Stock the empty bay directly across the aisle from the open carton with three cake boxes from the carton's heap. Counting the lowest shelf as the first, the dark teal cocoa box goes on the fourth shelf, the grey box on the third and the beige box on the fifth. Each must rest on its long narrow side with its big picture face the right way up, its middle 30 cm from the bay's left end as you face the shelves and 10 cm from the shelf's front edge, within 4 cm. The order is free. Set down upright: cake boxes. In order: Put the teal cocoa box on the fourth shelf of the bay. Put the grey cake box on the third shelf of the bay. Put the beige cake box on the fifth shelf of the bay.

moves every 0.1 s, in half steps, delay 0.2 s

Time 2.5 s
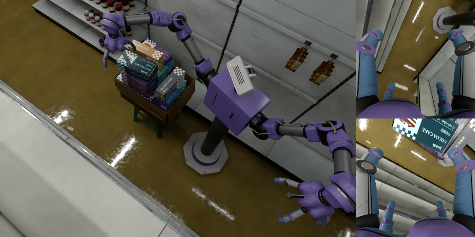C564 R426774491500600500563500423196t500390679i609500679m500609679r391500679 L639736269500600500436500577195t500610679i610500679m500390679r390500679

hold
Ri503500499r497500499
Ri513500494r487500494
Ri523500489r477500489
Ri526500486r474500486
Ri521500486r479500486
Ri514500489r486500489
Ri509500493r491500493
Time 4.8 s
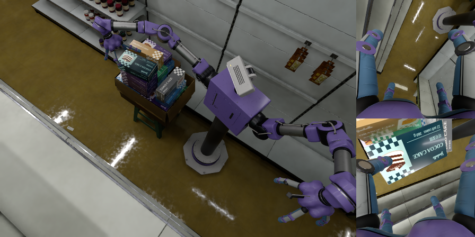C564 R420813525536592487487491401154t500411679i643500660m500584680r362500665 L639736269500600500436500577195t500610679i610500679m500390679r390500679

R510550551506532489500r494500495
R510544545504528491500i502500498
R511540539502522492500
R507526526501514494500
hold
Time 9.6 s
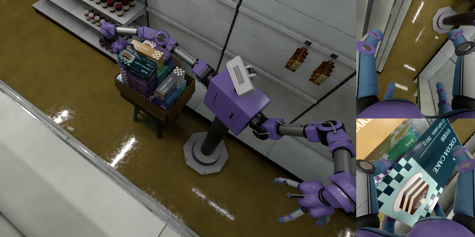C564 R427837539546585474452500412131t500423679i616500676m499574679r377500675 L639736269500600500436500577195t500610679i610500679m500390679r390500679

R487428481505482515500
R488428489506478520500
R487428493508476524500
R487426495507478526500
R488426498507478526500
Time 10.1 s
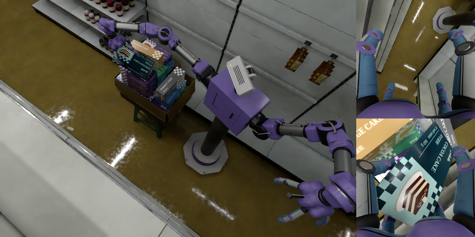C564 R424822536538592485466499406131t500423679i616500676m499574679r377500675 L639736269500600500436500577195t500610679i610500679m500390679r390500679

R491430496505480527500
R491434492505484527500
R494436487505486527500
R499442471501488525500
R504446460497490526500
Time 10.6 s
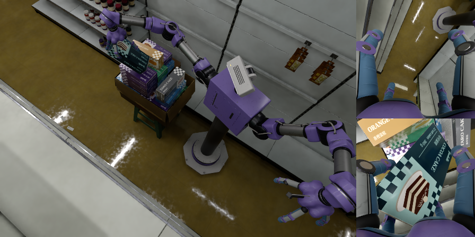C564 R420803535513599497484499401131t500423679i616500676m500573679r376500674 L639736269500600500436500577195t500610679i610500679m500390679r390500679

R509452443493492525500
R518460410488494522500
R524472387484494517500
R527488381486496511500
R524506389487496504500
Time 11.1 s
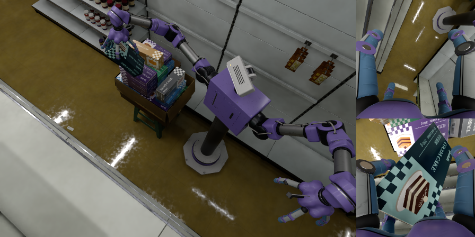C564 R421791521491599494492493401131t500423679i616500676m501573679r377500675 L639736269500600500436500577195t500610679i610500679m500390679r390500679

R515528401492498500500
R505544413
R496556426
R492562439
R490566445
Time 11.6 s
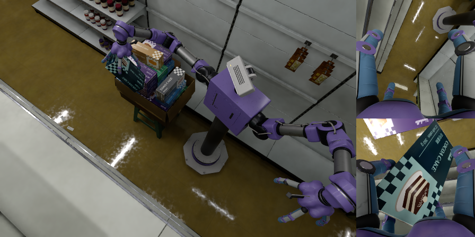C564 R425796490484598486495485401131t500423679i616500676m501573679r377500675 L639736269500600500436500577195t500610679i610500679m500390679r390500679

R491572443
R493578440
R498584438498498500500
R503588442
R511580433494498501500
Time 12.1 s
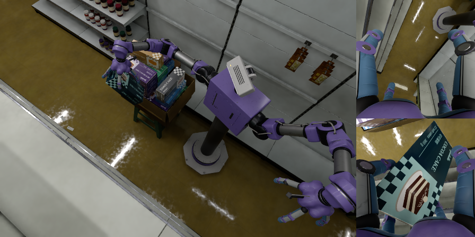C564 R422816474485598486496485401131t500423679i616500676m501573679r377500675 L639736269500600500436500577195t500610679i610500679m500390679r390500679

R517564424487496502500
R521528414482494500500
R522492410477494502500
R521468404473494501500i500500501m498457490r494500496
R524454399471494501500
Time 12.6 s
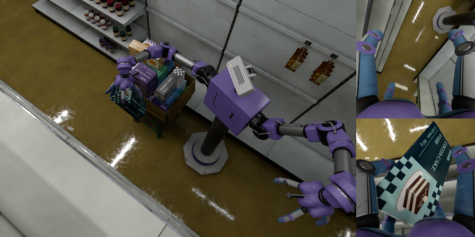C564 R425833456485597479498478402131t500423679i616500676m501573679r377500675 L639736269500600500436500577195t500610679i610500679m500390679r390500679

R521450404471494501500
R511468443
R503488482494498499500
R500498500
hold
